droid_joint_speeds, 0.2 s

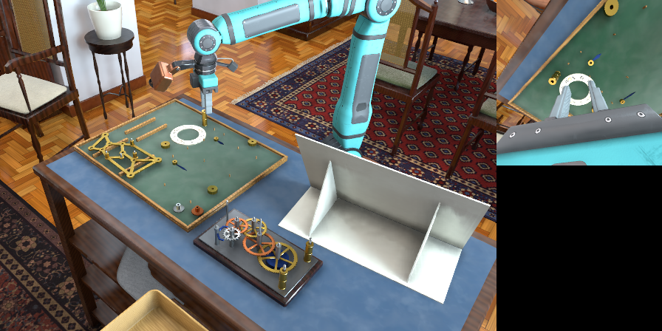R joints 37 -6 109 1 78 -2, 480 -315 119, 0 1 -100, 58 81 1, 33. Base. Camera 1415 454 820, -66 -43 -61, -56 83 3

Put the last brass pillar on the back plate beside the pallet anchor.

[0.27, 0.00, 0.10, 0.00, -0.10, -0.27, 0.70, 0.000, 0.000, 0.00]
